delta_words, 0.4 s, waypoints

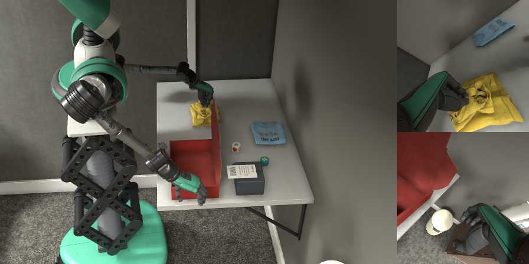R -29 1222 1213, 0 100 0, 100 0 9, 50, tips 15 14 125, 21 79 125, 4 79 125, -13 80 121, -28 82 109. L 34 1322 1938, 0 100 0, -97 0 -26, 0, tips 15 -38 125, 20 -51 126, 4 -49 126, -13 -47 122, -27 -49 110. Base. Camera 1381, 0 61 79, 100 0 0

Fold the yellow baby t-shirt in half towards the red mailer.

R right 0 open 1t500500500m500500500l500500500 Lt506457475i498525487m502513492r500500500l500500500 B500500500
